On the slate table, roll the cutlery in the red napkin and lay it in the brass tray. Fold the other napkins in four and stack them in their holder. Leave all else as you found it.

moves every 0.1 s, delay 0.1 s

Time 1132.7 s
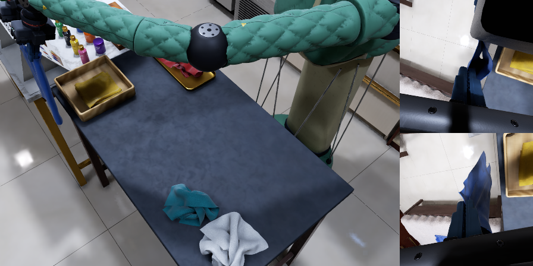C554 R358700482479593471576534555002e445644601 L372700464467593487574534558002e510652424

hold
hold
hold
hold
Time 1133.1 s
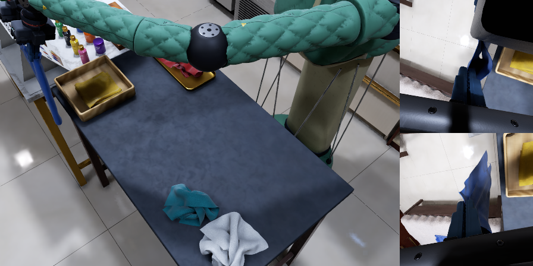C554 R358700482479593471576534555002e445644601 L372700464467593487574534558002e510652424

hold
hold
hold
hold
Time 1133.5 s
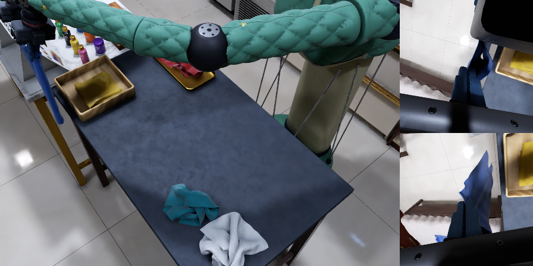C554 R358700482479593471576534555002e445644601 L372700464467593487574534558002e510652424

hold
hold
hold
hold
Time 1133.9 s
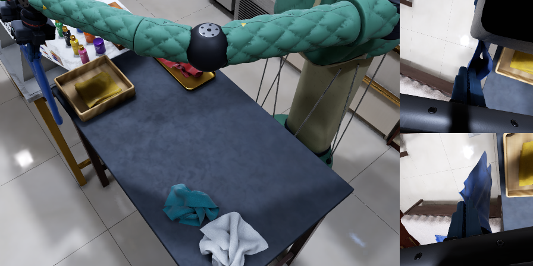C554 R358700482479593471576534555002e445644601 L372700464467593487574534558002e510652424

hold
hold
hold
R504499501501500499500 L505499501
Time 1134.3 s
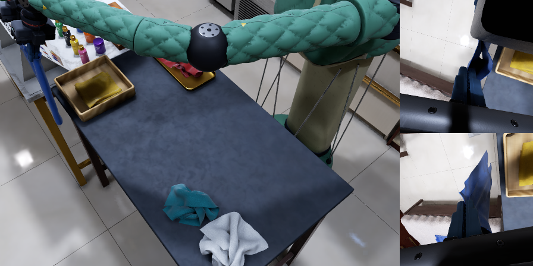C554 R358700482479593471576534555002e445644601 L372700464467593487574534558002e510652424

R507500503 L508500504501500499500
R512503507501500499500 L512503507
R516505511502500498500 L516505511502500498500e497507508
R519508514502500497500e500505503 L519508514502500497500
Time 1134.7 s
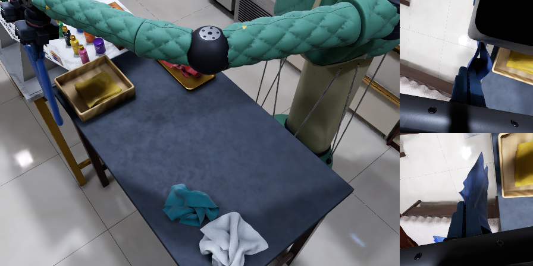C554 R362702485481594473577531556002e446644604 L375702466468594489574532559002e511652422

R521509516502500497500 L522509515502500497500
R522509516502499497500 L522510515503500497500
R522513515503499497500 L522513515503500497500
R521513513502500497500 L521514515503500497500
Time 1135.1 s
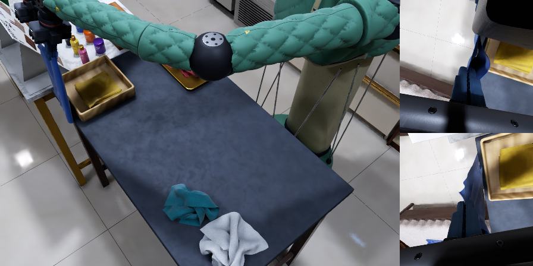C554 R370707491485596476577526557002e448645612 L384707473472596492576527560002e513655417

R521515514502500497500 L521514515502500497500
R520515515502500497500 L520515513502500497500
R520515514502500497500 L520516514502501497500
R520515514502500497500 L521516513502501497500
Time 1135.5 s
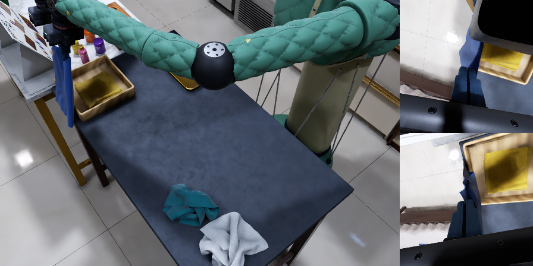C554 R378715498489597478579522558002e450647618 L392715479476597495577522560002e514660414

R520515513502499498500 L520515514502500498500
R520515514502500498500e501505504 L520515514502500497500
R521515515503500497500e501506504 L521515515502500497500
R522513514503500497500e501508504 L521513515502500497500
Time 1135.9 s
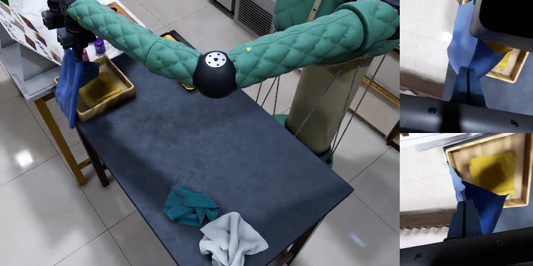C554 R386722503493598481579517559002e452649624 L400721485480598497578518560002e515665412

R521513515502500497500e502508506 L521514514503500497500
R521513515502499497500 L522513514503500497500e499513504
R521512515502499496500 L522511515502500497500
R523510516502500497500 L522509516502501497500
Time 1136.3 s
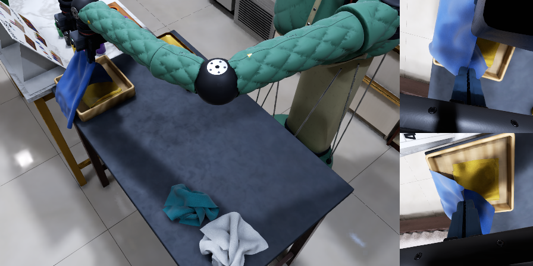C554 R394728510497599484579512560002e454650630 L408727491484599501578513561002e516668410

R524508516502500497500 L523509517502501497500
R523506517502500497500 L524507517502500497500
R524506516502500497500 L524506517502500498500
R524505517502500498500 L524505516502500498500e499509504
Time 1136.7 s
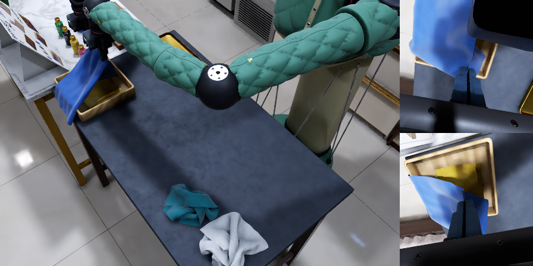C554 R404731517501599487580507560002e458652637 L418731499487599503579508561002e517672409

R524504517502500498500 L524504516502500498500e499508504
R522502515502500498500 L522502515502500498500e498509506
R519501513 L519502513e498508506
R514501509501499499500 L514501510501500499500
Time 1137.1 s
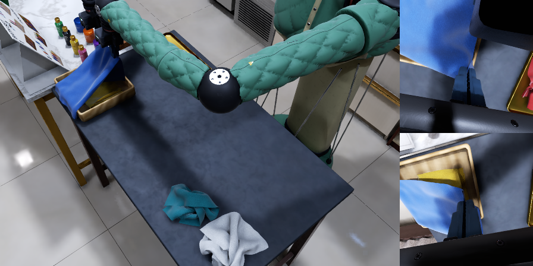C554 R413733523503599489580504560002e461653643 L426733505490599505579505561002e518674408

R509500506 L509500506
hold
L503499500500500499500
R502498500
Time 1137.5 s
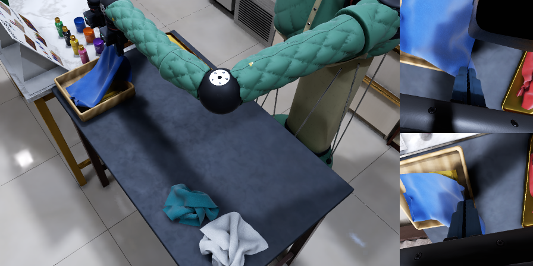C554 R415734525504599489579503561002e462653645 L428734506491599506579504561002e518675408

hold
hold
hold
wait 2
R499495498 L500495499
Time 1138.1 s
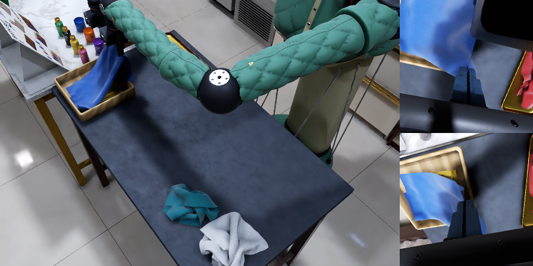C554 R415734525504599489579503561002e462653645 L428734507491599506579504561002e518675408

R498491497 L498491498
R495485495 L494484495
R492479494e493493488 L492479493
R490472492 L490472492
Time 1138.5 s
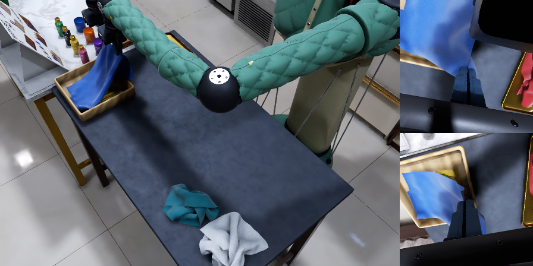C554 R413730524504599489579503561002e461652643 L426730505491599506579504561002e517672409

R490468491 L490469491
R491466491 L491466491
R493465492 L493465493e495485508
R496465494 L496465495e495483508
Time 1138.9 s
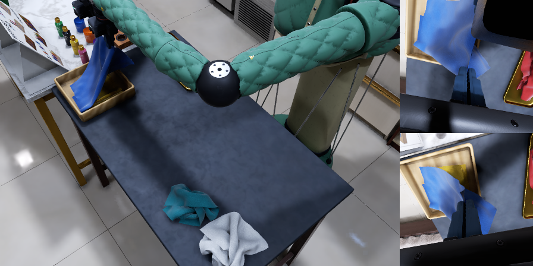C554 R408717520504599489580503561002e460647640 L422717502491599506579503561002e517665409

R499465496 L499464496e496485507
R501463497 L501462497e497485506
R502461498e496497492 L502462498e497484506
R503463499e497490492 L504463498e498485507
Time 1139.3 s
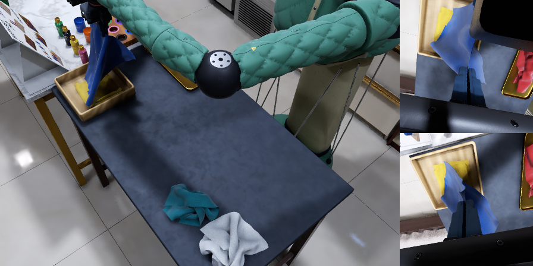C554 R407703519504599489579504561002e460644639 L420703500491599506579504561002e517657409

R504462498 L504461498e498484506
R508465495501498500500 L510466497500498500500
R513471492501495500500 L516471495500495500500
R517480487501489499500 L523481495501489500500
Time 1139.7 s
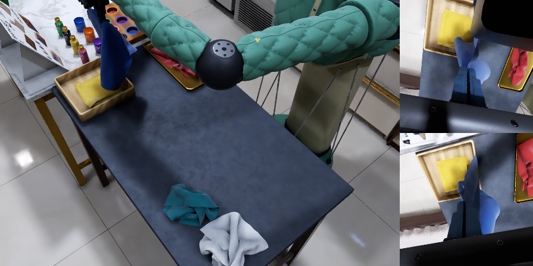C554 R409688517504599490578503562002e460638637 L423688499491599506578504563002e518650406

R520491485501484499500 L528490496501484499500
R521496484501481499500 L531496496501482499500
R521497486501481499500 L530497497501482499500
R521497485501481499500e491497482 L530498498501481499500e507501489
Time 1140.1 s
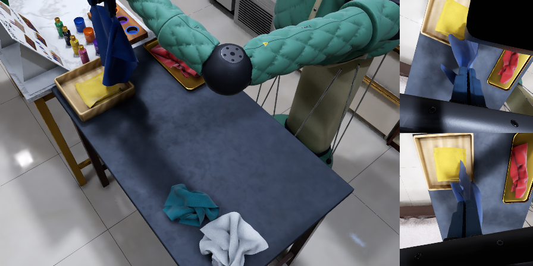C554 R416685511507599493562501578002e458637633 L434685498490599505562502578002e522649399

R520497485501482499500e492496483 L529497498501481499500
R520497485501482499500 L527497497501481499500
R521498484500481499500 L527498497501481499500
R521498483500481500500 L525499497501481499500
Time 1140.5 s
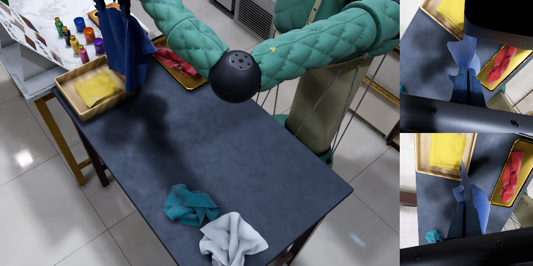C554 R424684505510599496539500592002e455635628 L445684497490599503538501592002e526648393

R521499484500481500500 L524499497501481499500
R521499483500481500500 L523499497501482499500
R522500483500481500500 L523500497500481500500
R522500483500481500500 L522501497500481500500e505500493
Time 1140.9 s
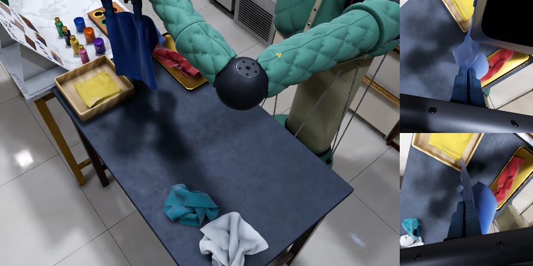C554 R432685498511599499511500599002e453635621 L455685495490599502511499599002e528648389

R521501483500481500500e492500478 L522501497500482499500
R522502482500481500500e492500478 L521501497500482499500
R522502482499482500500e492502477 L519502497500481500500
R521503482500481500500e492503477 L518503497500481500500
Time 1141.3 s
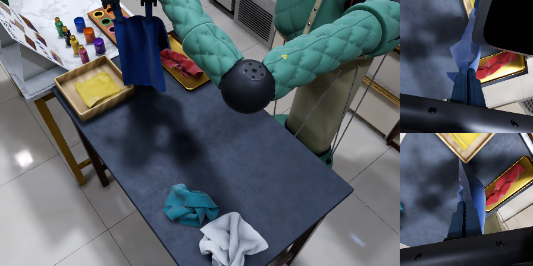C554 R441686491510599502484500599002e450634614 L463686494490600499484500599002e531647386

R521502482500481500500e493501477 L518503498500481500500
R520502483500483500500 L516503498500483500500
R517502485500486500500 L514502498499486500500
R512501490500490500500 L510501498499490500500
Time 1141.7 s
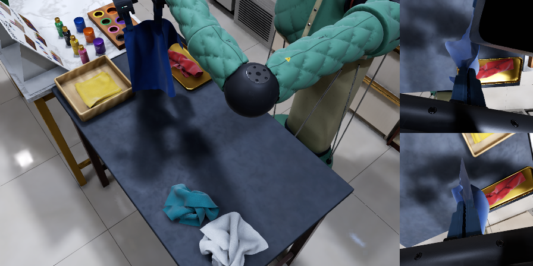C554 R449688484510599505459500591002e448634607 L469688493491599496459500591002e532647384

R509500494500493500500 L506500499500494500500
R505499497 L503499500500497500500
hold
L502499500
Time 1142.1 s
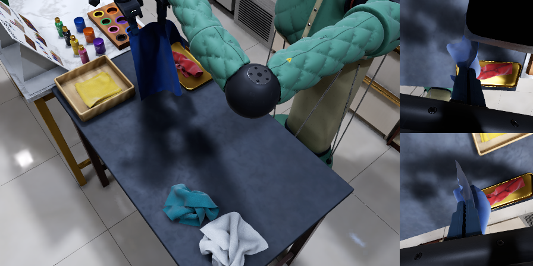C554 R451688481509599506452499588002e447634604 L471688493491599495452500588002e532647384

hold
hold
hold
hold
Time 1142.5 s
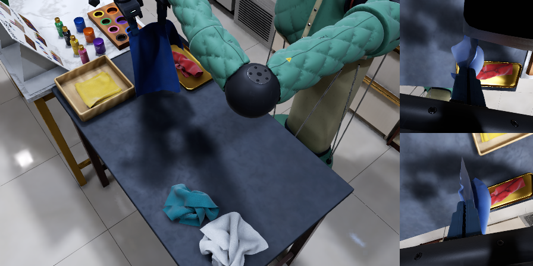C554 R451688481509599506452500588002e447634604 L471688493491599495452500588002e532647384

hold
hold
hold
hold
